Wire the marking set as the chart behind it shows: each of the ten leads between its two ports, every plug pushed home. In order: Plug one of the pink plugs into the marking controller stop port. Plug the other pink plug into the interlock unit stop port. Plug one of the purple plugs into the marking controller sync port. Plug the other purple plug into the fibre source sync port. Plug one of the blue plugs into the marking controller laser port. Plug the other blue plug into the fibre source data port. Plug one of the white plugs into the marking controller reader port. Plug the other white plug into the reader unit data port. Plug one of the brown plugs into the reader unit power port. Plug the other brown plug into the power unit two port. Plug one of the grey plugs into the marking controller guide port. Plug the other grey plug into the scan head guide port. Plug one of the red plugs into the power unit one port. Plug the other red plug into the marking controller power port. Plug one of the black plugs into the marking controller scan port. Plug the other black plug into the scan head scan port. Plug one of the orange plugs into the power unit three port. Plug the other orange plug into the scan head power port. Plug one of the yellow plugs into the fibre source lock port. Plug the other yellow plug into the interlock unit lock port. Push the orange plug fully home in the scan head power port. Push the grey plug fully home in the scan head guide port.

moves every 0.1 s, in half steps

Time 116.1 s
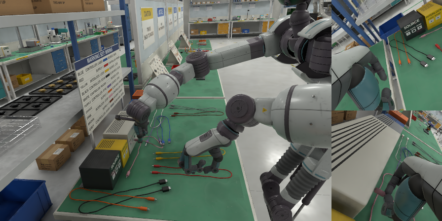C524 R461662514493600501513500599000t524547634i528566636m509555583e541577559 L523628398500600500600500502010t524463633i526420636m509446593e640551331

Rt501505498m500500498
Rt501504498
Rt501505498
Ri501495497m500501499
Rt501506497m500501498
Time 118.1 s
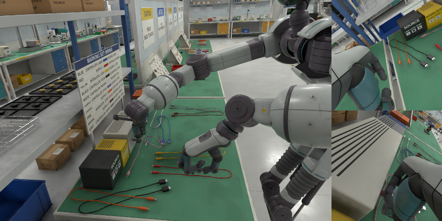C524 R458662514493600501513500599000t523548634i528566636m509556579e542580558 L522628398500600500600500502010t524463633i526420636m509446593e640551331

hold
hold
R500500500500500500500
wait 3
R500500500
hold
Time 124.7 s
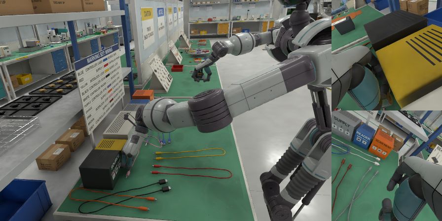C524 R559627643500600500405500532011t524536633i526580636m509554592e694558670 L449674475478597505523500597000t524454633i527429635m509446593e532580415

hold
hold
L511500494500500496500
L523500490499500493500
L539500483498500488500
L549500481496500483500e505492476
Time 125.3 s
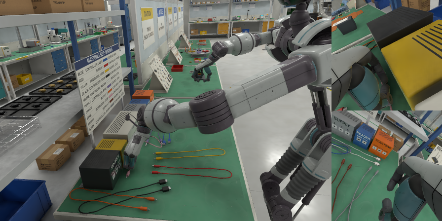C524 R559627643500600500405500532011t524536633i526580636m509554592e694558670 L454675473482598505523500597000t524454633i527429635m509446593e533580413

L553500476496500483500e505490476
L553500476496500483500e508490475
L555500477495500481500e510494476
L551498480495500481500e506496479
L529486488e502490486
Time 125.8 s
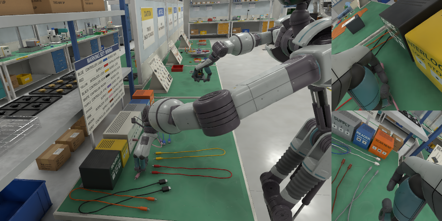C524 R559627643500600500405500532011t524536633i526580636m509554592e694558670 L469675467498600501523500597000t524454633i527429635m509446593e535578406

L503470497499500493500
L492468503
L494482504
hold
hold
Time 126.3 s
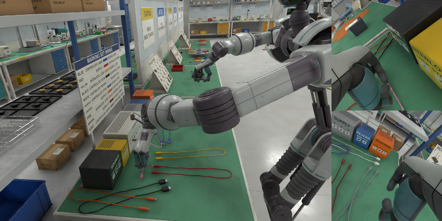C524 R559627643500600500405500532011t524536633i526580636m509554592e694558670 L469669467501600500523500597000t524454633i527429635m509446593e534575406

hold
L500474500t500502500i499498500
L504444495500502500500t500506500i499495500
L515410480500510500500t500509500i499491500e513448451
L534400458500520500500e527436422
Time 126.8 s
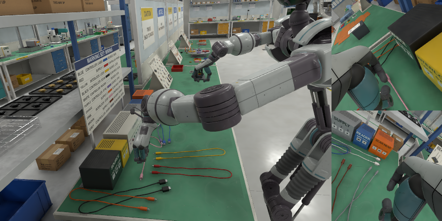C524 R559627643500600500405500532011t524536633i526580636m509554592e694558670 L470659466501600500526500596003t524459633i527425635m509446593e535570401

L554404436500532500500e548434392
L569422420500542500500e568444374
L573430411501546498500e585448368
L575430410501546498500e602452371
L575430411501546498500e618458373
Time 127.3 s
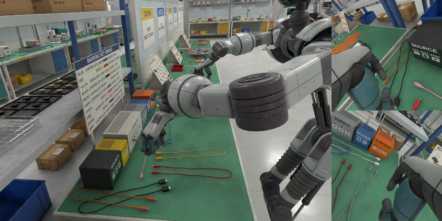C524 R559627643500600500405500532011t524536633i526580636m509554592e694558670 L486637446500600500558500581009t524463633i526420635m509446593e554555370

L574430413500546500500e630464382
L575432411498546499500
L575434411499546497500
L572434413501546498500
L569434416501544498500
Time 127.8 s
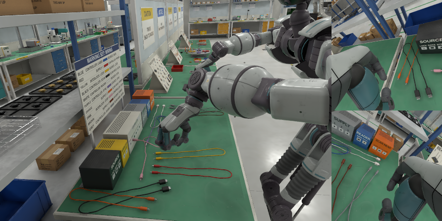C524 R559627643500600500405500532011t524536633i526580636m509554592e694557670 L504621426500600499584500554009t524463633i526420635m509446593e592549342

L569434416501544498500
L568434417500544500500
L568436417502542501500
L566438421503542499500e664524484
L552450435501534498500e623526496
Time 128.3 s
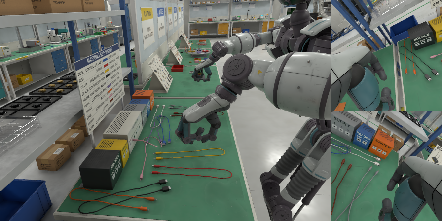C524 R559627643499600500405500532011t524536633i526580636m509554592e694558670 L524602403500600499599500513009t524463633i526420635m509446593e638551331

L533466455501522498500
L513482477503510499500
L503496493
hold
L500500500498500499500
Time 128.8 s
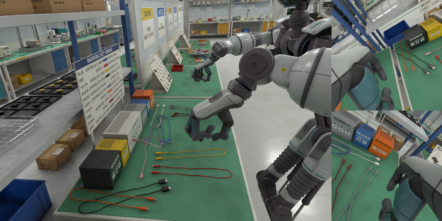C524 R559627643500600500405500532011t524536633i526580636m509554592e694558670 L528598397500600501600500503009t524463633i526420635m509446593e649554331

L500500500
hold
B500502500
B500506500
B500511500
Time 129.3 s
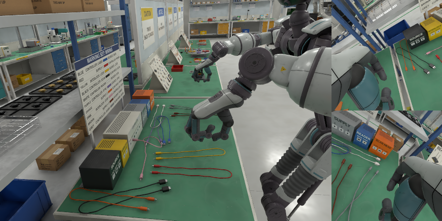C524 R559627643500600500405500532011t524536633i526580636m509554592e694558669 L528598397500600499600500503009t524463633i526420635m509446593e648554330

B500517500
B500522500
B500526501
B500530501
B500533501
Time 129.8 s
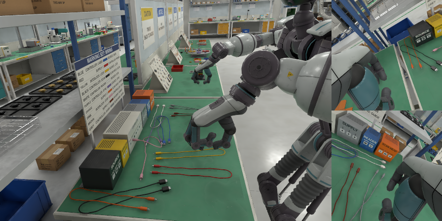C524 R557627631500600500405500532011t524536633i526580636m509554592e692558657 L527598385500600500600500503009t524463633i526420635m509446593e647554319

B500536500
B500537501
B500538501
B500538501
B500538500
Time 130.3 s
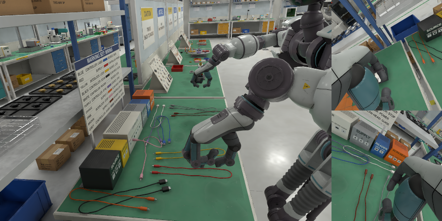C524 R554627611500600500405500532011t524536633i526580636m509554592e689558638 L524598365500600500600500503009t524463633i526420635m509446593e644554300

B500537500
B500535501
B500532501
B500529501
B500525500
